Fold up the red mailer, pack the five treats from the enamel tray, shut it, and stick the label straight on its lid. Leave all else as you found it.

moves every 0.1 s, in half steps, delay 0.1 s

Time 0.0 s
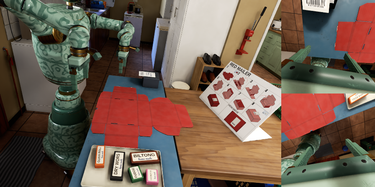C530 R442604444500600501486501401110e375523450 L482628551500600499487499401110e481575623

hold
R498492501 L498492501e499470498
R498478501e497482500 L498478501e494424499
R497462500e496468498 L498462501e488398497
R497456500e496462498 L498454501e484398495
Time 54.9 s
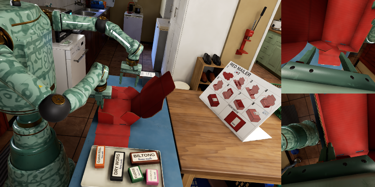C530 R461645460502598517600498502002e438595381 L494630502492600500400492499078e448562552

hold
hold
L508516501
L512528503
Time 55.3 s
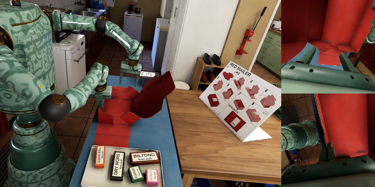C530 R461645460502598517600498502002e438595381 L494631502492600500400492499078e448563551

L508528501
L501520502
L490510500
L478506501
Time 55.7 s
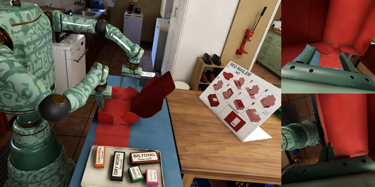C530 R461645460502598518600498502002e438595381 L494635503493600500400493499078e448565551

L470508499
L467510499
L468512501
L470514499
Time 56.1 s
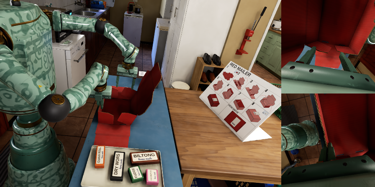C530 R461645460502598518600498502002e438595381 L488635502494600500400494499077e446564556

L472518498
L474520499500500503500
L483522500499500496500
R500518500498498501521 L493524500499500488500
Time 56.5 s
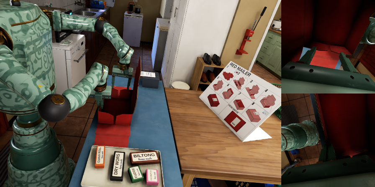C530 R461645460502598518600498502002e438595381 L483637502497600500400497498077e445565559

R501512502 L498522501500500493500
R503502500500498503520 L500516503500500500496
R502470496
R501450492502504499505 L498514501501502504495
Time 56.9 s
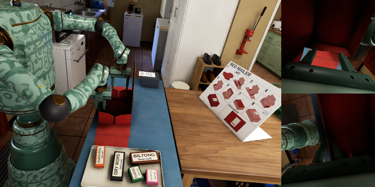C530 R461644460501598517600499503027e439594381 L483638502502600500400502498071e444565561

R507442483501524494500
R514442475501546492505
R519462472503564490500
R520482470503576488503e494488477 L498514501500500503500
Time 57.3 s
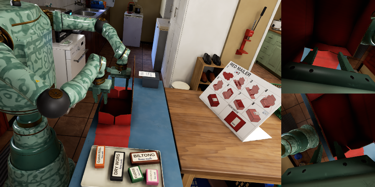C530 R464633455512598517595493471037e439586375 L483638502501600500400501499066e445565560

R523494471507578485500
R526502471509578486504
R530510471514578485500
R532514469517576483504
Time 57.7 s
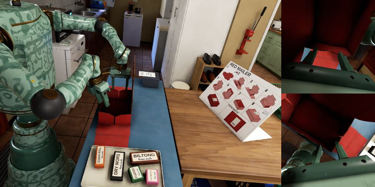C530 R469633448531594510561488421044e437586371 L483638502501600500400501499066e445565561

R534518468520576480500
R533520471520572480500
R528518474518558484500
R520512480513542488500
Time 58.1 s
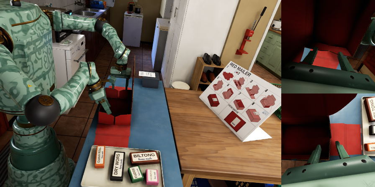C530 R476636442547588503511497401048e434590369 L483638502501600500400501499066e445565561

R510506490505522494500
R503502498502506499503
hold
hold
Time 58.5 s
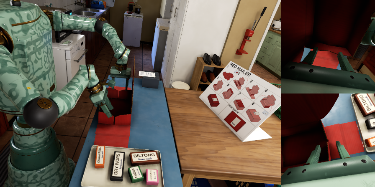C530 R477637440550587501501500400051e433592369 L483638502501600500400501499066e445565561

R501502502
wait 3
R507512500
R514524499500500500497
R523538501
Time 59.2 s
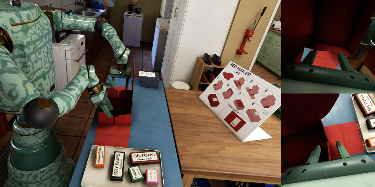C530 R478639440550587501501500400051e433593370 L483638502501600500400501499066e445565561

R527546500
R524542500
R517530500500500500474
R512520503
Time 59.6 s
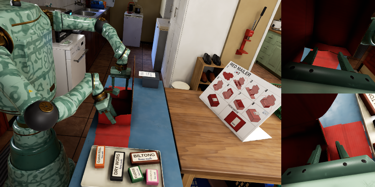C530 R483649440550587500501500400022e432596372 L483638502501600500400501499066e445565561

R507512507500500500478
R505506506
R504504505
hold
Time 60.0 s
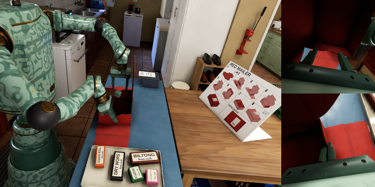C530 R484650442550587501501500400003e432597373 L483638502501600499400501499066e445565561

L498512501
L498500501
L496488505
L494476522501498502500e495476516
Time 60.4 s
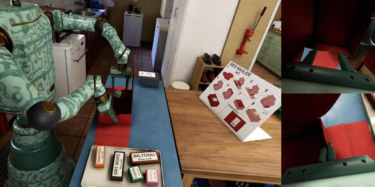C530 R484650442550587501501500400002e432597373 L482637503500600500400500499066e444564561

L489472540498492501480
L482480557486468505500
L478490568475442510478
L476498569471430514500
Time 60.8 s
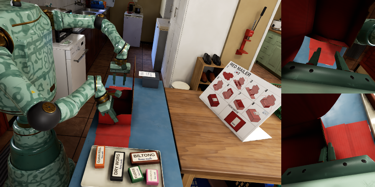C530 R484650442550587501501500400002e433597373 L479633514498599490403495475026e437561575

L477502564471426514483
L479508560472426516500
L482514560471428518500
L488530558469432525500
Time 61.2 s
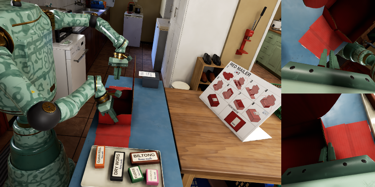C530 R484650442550587501501500400002e432597373 L475634527498595469428477435009e422565591

L494546556468434531491
L497552554469436535500
L498552551469440535500
L499542543474450529500e485522506
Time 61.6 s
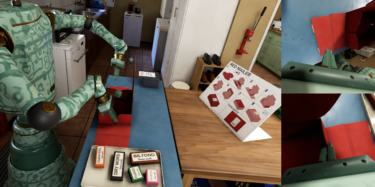C530 R484650442550587501501500400002e432597373 L474644539498584445476447419000e413572597

L499530530482464520500
L501514514491482509500
L501504504498494501500
hold
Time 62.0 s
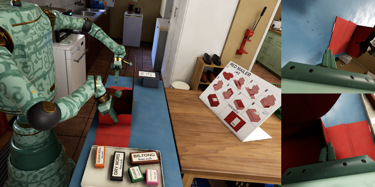C530 R484650442550587501501500400002e432597373 L474649545501576436501436424000e412574597

hold
hold
hold
L498500497
hold
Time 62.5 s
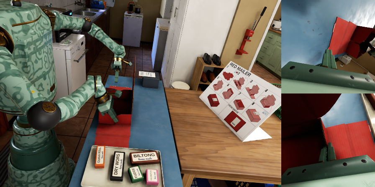C530 R484650442550587501501500400002e432597373 L474649545501577436501436423000e411574597

hold
hold
R500500497504500499500 L500504500
R499492496512500499500 L503508500
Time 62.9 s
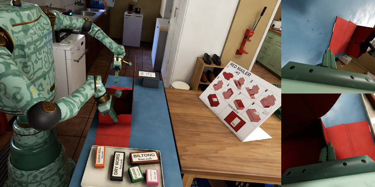C530 R484650442550587503501503400002e432597373 L474650545501577436501436423000e411574597

R499488496514500499500 L504510499
R499486496513500501500 L504508495500502500500
R500490497508500501500 L502506472
L501502450
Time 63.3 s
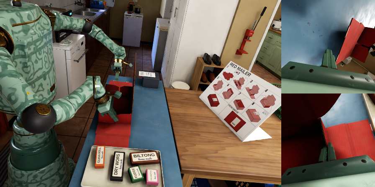C530 R485647442549586509501510401002e430596369 L475652542501577436501436423000e413575596

R500498500 L500496463
L501488487
L499476498
L499466498
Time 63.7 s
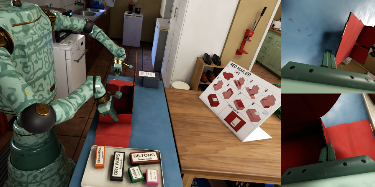C530 R485647442549587510500511401002e430596369 L475649537501577436501436423000e414574595

R498502501496500498500 L501468494
R498506501492500499500 L499476488
R498508501488500501500 L500480483
R500508503487500499500 L499478478
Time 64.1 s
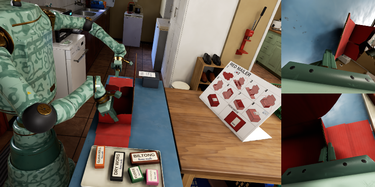C530 R485649442549587505501506400002e431597371 L475643535501577436501436423000e414572596

R500510503487500499500 L500474473
R498512501487500499500 L499470468500498500510
L501462464503496498507
L503456460508496494505
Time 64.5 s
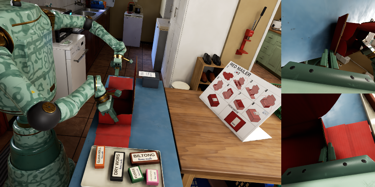C530 R485649443551586500501500400003e433598374 L475637529502578437501437422009e415569596

R499512498 L502454449511496495500e517464493
L501456440512498499516
L503466439514500499500
L503478439517500500515
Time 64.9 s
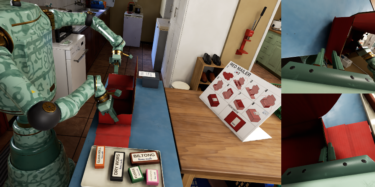C530 R485649443551586500501500400002e433598374 L475628517505583445501445417025e420562593

L503490436516500501500
L501502437512502499510
L502514452499500498500
L501524467486500501511
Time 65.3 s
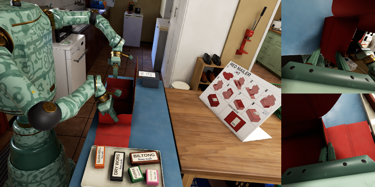C530 R485649443551586500501500400002e433598374 L475628504506587451501451413050e429559585

L500534476484500502500
L500538476493500500497
L500540476512500499500
L500540480530500501495e546476444
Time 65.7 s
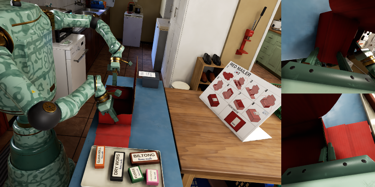C530 R485649443551586500501499400002e433598374 L475636497505587450502450413054e432564581

L501536487544502500500
L502534496549502499497
L502538503543500498500
L502542506533500498495
